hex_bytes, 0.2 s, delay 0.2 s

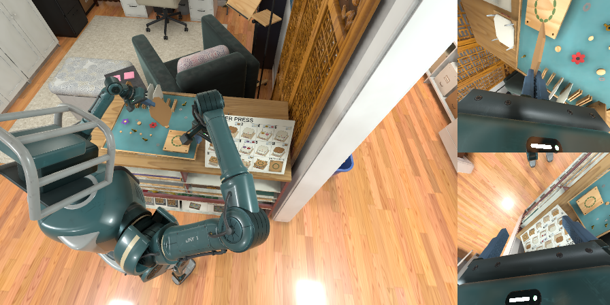R -43 630 399, 0 100 0, -81 0 59, 110. L -377 865 811, 52 81 26, -85 51 11, 3. Base. Camera 1952, 1 85 52, 100 -1 0

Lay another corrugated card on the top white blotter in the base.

80080080080080080000084664F9C3939804797FF1800800800
